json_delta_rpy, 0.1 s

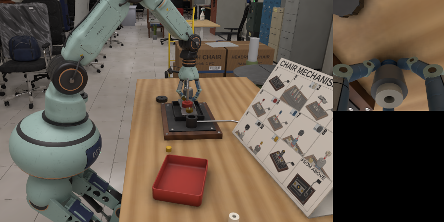R 370 312 858, -1 0 -100, 71 71 0, 34, tips 0 -24 146, 22 13 147, -22 13 146. Base. Camera 454 -907 1304, -14 91 -39, 99 15 0

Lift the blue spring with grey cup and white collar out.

{"arm": {"position": {"x": -0.1, "y": 0.0, "z": 2.3}, "grip": 0.43, "thumb": {"thumb_x": 0.0, "thumb_y": -4.9, "thumb_z": -0.1}, "index": {"index_x": 3.7, "index_y": 2.4, "index_z": 0.6}, "middle": {"middle_x": -3.8, "middle_y": 2.5, "middle_z": 0.7}}}
